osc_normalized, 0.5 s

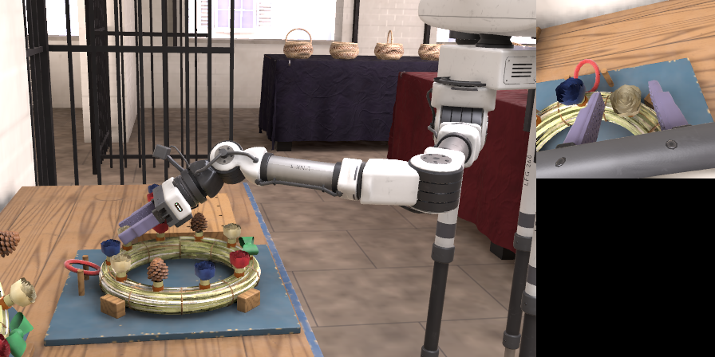R 975 8 88, 82 -16 -55, -18 -98 0, 54. Base. Camera 1174 1117 482, -38 -89 -26, -92 39 2

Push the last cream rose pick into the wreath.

[-0.182, 0.455, 0.356, 0.003, -0.003, 0.001, -0.48, 0.000, 0.000, 0.000]
